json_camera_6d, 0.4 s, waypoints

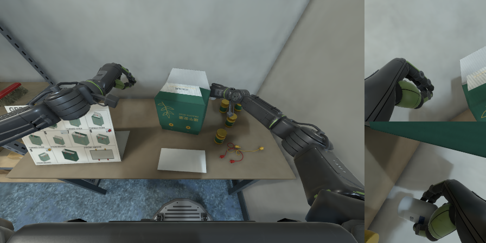R 199 -188 770, 16 -35 92, -98 -14 11, 39, tips 16 17 124, 24 72 125, 6 71 124, -10 43 56, -22 42 51. L -198 -154 473, 26 -5 96, -11 99 9, 0, tips 15 -41 124, 24 -50 125, 7 -49 125, -10 -41 60, -21 -40 55. Base. Head 0 50. Camera 1391, 0 -64 -77
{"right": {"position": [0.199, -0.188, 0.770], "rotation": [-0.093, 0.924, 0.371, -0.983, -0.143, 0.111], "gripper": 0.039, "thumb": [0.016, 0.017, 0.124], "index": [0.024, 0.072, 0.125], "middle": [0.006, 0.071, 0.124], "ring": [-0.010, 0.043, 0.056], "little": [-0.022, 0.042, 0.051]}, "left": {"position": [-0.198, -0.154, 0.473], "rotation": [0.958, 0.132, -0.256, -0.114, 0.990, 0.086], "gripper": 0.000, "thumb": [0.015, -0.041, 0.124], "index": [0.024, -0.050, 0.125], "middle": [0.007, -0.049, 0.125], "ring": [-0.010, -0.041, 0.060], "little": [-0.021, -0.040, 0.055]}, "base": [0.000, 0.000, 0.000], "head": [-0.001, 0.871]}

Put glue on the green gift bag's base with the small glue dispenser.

{"right": {"position": [0.199, -0.152, 0.812], "rotation": [-0.078, 0.920, 0.385, -0.983, -0.135, 0.124], "gripper": 0.025, "thumb": [0.016, 0.027, 0.123], "index": [0.023, 0.067, 0.124], "middle": [0.006, 0.068, 0.124], "ring": [-0.010, 0.043, 0.056], "little": [-0.021, 0.042, 0.051]}, "left": {"position": [-0.198, -0.155, 0.473], "rotation": [0.957, 0.132, -0.257, -0.113, 0.990, 0.085], "gripper": 0.000, "thumb": [0.016, -0.045, 0.123], "index": [0.023, -0.048, 0.124], "middle": [0.006, -0.048, 0.124], "ring": [-0.010, -0.041, 0.060], "little": [-0.021, -0.040, 0.054]}, "base": [0.000, 0.000, 0.000], "head": [0.000, 0.871]}
